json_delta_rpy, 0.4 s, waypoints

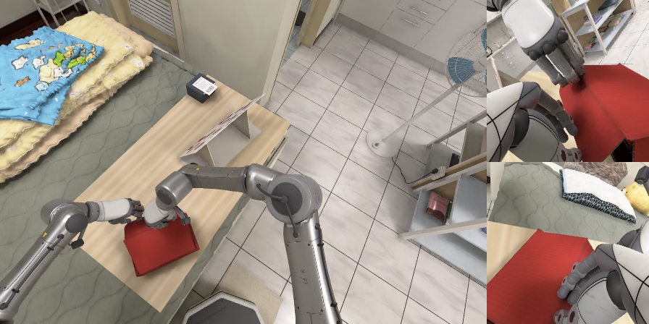R 617 -48 295, -3 -21 -98, 6 97 -21, 16, tips 16 34 134, 25 66 135, 6 67 135, -11 67 131. L 686 66 264, -6 -7 -100, 4 100 -7, 16, tips 16 -35 134, 25 -67 135, 6 -67 135, -12 -68 131. Base. Camera 397 -134 1140, 33 -28 -90, -45 -88 11

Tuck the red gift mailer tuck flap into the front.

{"right": {"position": {"x": 3.2, "y": -0.7, "z": -2.7}, "rotation": {"roll": 0.1, "pitch": 0.6, "yaw": 0.0}, "grip": 0.16, "thumb": {"thumb_x": -0.2, "thumb_y": 0.1, "thumb_z": 0.0}, "index": {"index_x": -0.2, "index_y": 0.5, "index_z": 0.0}, "middle": {"middle_x": 0.0, "middle_y": 0.6, "middle_z": 0.1}, "ring": {"ring_x": 0.0, "ring_y": 0.0, "ring_z": -0.1}}, "left": {"position": {"x": -11.7, "y": 0.3, "z": -25.8}, "rotation": {"roll": 0.5, "pitch": 6.8, "yaw": -0.6}, "grip": 0.15, "thumb": {"thumb_x": -0.3, "thumb_y": -0.1, "thumb_z": -0.1}, "index": {"index_x": 0.0, "index_y": 0.3, "index_z": 0.0}, "ring": {"ring_x": 0.0, "ring_y": -0.6, "ring_z": -0.1}}}
